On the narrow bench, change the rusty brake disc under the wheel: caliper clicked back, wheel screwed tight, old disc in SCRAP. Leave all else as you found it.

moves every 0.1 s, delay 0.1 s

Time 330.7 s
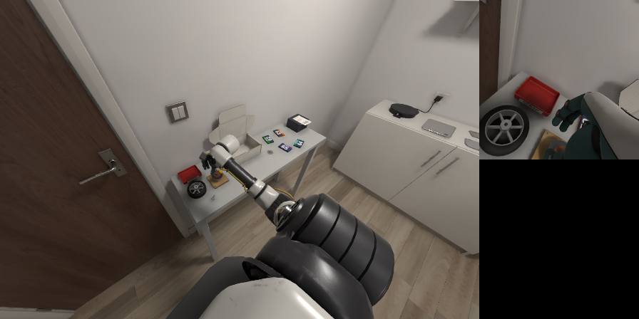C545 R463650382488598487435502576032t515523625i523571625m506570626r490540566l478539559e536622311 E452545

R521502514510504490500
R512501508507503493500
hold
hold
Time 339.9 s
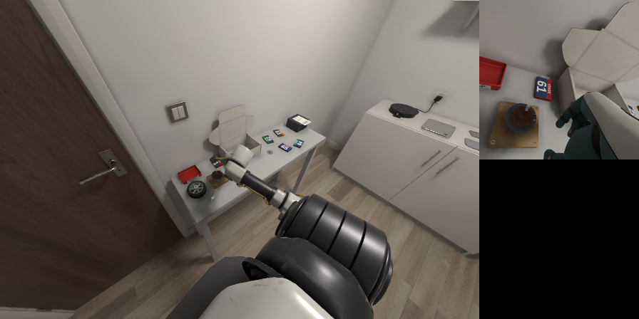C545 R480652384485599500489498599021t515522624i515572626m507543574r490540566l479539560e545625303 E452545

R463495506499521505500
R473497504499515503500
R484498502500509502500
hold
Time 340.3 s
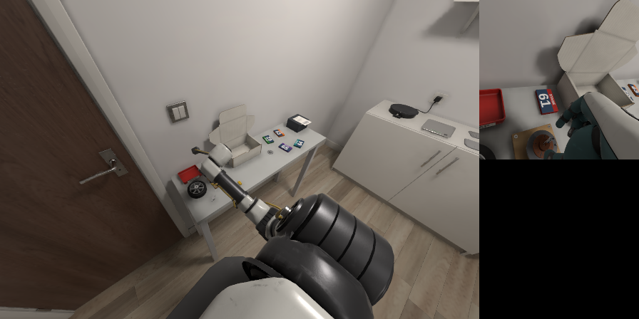C545 R469651386480598503513500599021t515522624i515572626m507543574r490540566l479539560e525629300 E452545

R499498499
hold
hold
hold
hold
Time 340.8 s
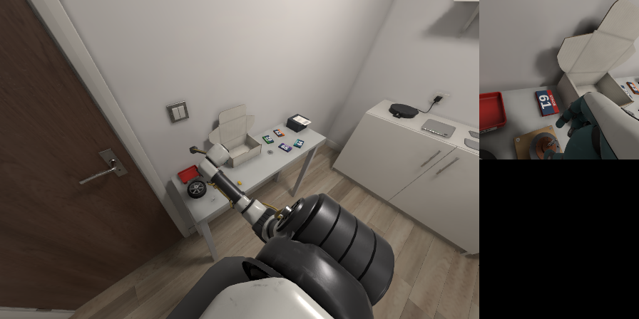C545 R469651386479598503513500599021t515522624i515572626m507543574r490540566l479539560e524629300 E452545

hold
R500499498
hold
hold
R500498499
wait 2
Rt499497501i499504501
Rt499488502i499514502
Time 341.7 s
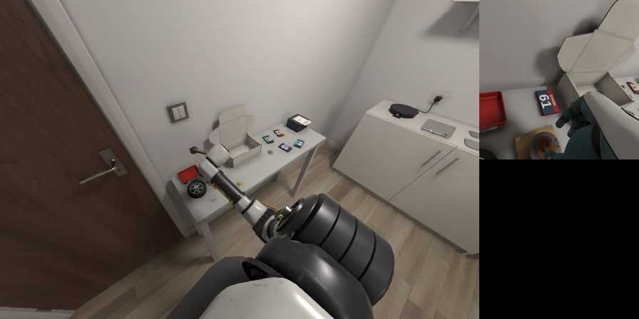C545 R469651386479598503513500599021t515521624i515572626m507543574r490540566l479539560e524629300 E452545

Rt500476501i500523500
Rt501472498i501525497
Rt501479496i501519496
Rt500489497
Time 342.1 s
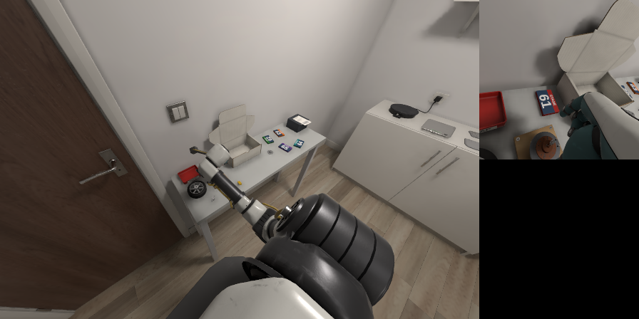C545 R469651386479598503513500599061t515495625i515599625m507543574r490540566l479539560e524629300 E452545

hold
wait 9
R500499499t500513502i500488502
R500501499t500516500i500482497
R500503499t500516497i500484495
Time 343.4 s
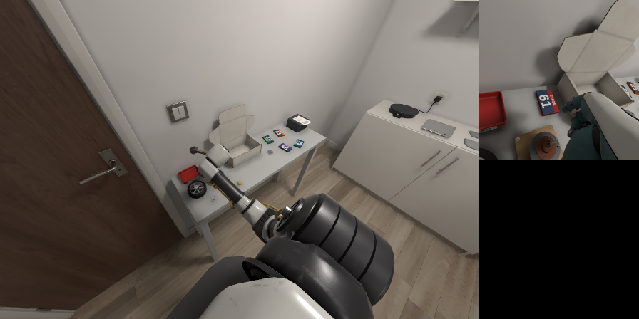C545 R469651386479598503513500599061t515495624i515598625m507543574r490540566l479539560e524629300 E452545

R500504499t500511491i501486484
R500505499t501512484i501488486
R499506499t501510486i501490490
R499507499t501511491i501491497
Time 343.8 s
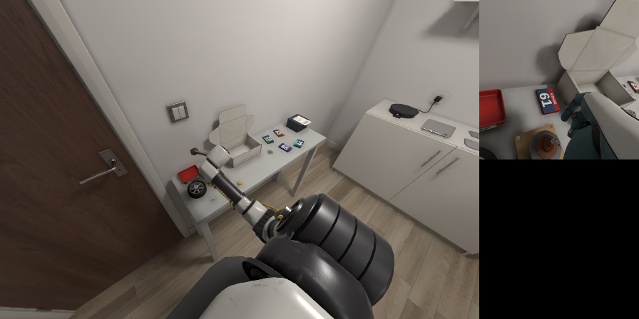C545 R469653386479598503513500599035t516511615i516578611m507543574r490540566l479539560e524629299 E452545

R500508499t500505498i500500499
R500509499t500505499i500497499m500500499r500500499l500500499
R500509499i500497500m499500500r500501500l500499500
R500510499l500499500
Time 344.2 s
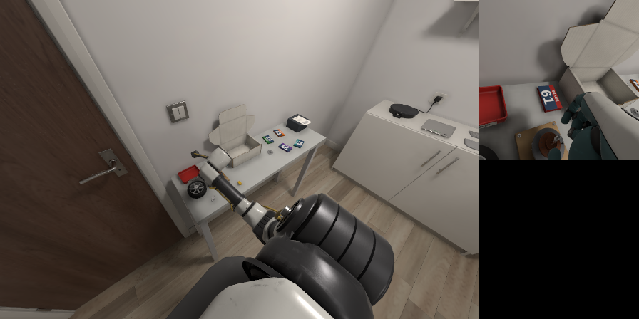C545 R469657386479598503513500599021t516521607i517572607m507543574r490540565l479539559e524630298 E452545

R500510499t500502500m500500501r500500501l500500501
R500510499t500501500i500499500l500501500
R500509499500500500500t501504499i501495499m500500498r500500498l500501498
R500508499t501500500i500498500m500501500r500500499l501500500
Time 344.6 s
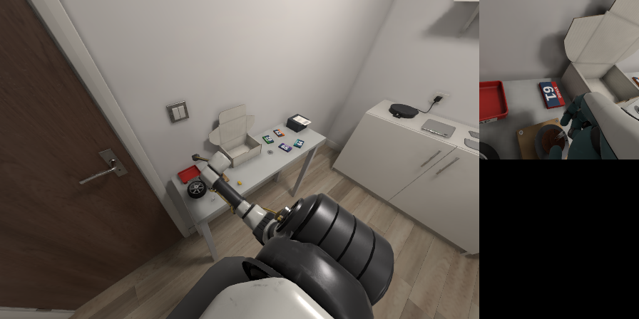C545 R469661386479598503513500599017t516524606i517569607m506543574r490540566l478539560e524630297 E452545

R500507499t500500501i500501500r500500501
R500506499t500499501m500500501r500500501l500500501
R500505498
R499502499
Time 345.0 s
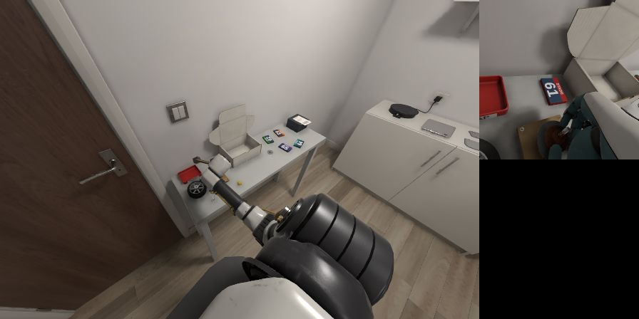C545 R469666386479598503513500599017t517524607i517569607m506544574r490540566l479539560e524631296 E452545

R499501499
hold
hold
hold
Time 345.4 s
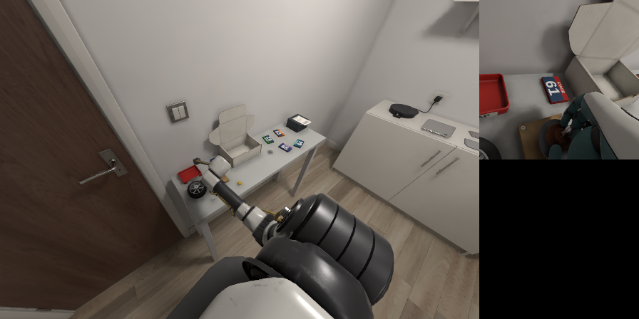C545 R469666386479598503513500599017t517524607i517569607m506543574r490540566l478539560e524631296 E452545

Rt500505500i500496501
hold
Ri500495500
Rt500502500i501494500
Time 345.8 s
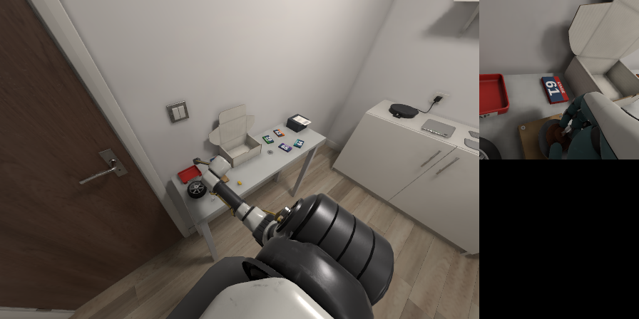C545 R469666386479598503513500599011t517528607i517566608m506543574r490540566l478539560e524631296 E452545

hold
Rt500497500i501495500
Rt500500499i500498498
Rt501504498i501495497m500500497r500500497l501500497
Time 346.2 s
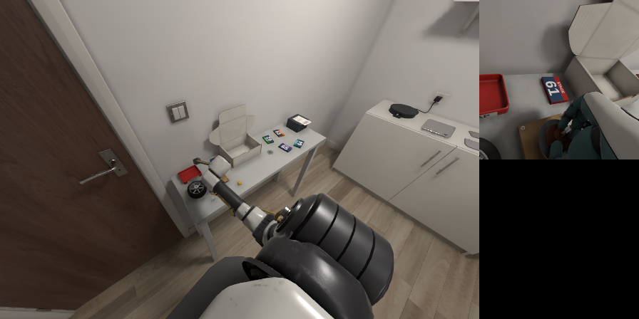C545 R469666386479598503513500599009t517528607i518561609m506543574r490540566l478539560e524631296 E452545

Rt501508497i501493496
Ri501493496m500500497r500500497
R500493498t500508497i501490496m500500497r500500497l501500498
R500484498i502490496m500500497l501500498
